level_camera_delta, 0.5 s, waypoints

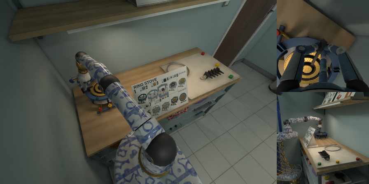R -402 678 561, -23 95 -18, -47 5 88, 4, tips 0 -14 147, 6 6 146, -6 6 146. Base. Camera 1600, 0 79 61, 100 0 0

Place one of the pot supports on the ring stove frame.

R500492500500500500517t500489499i513505500m488506499 B500501500
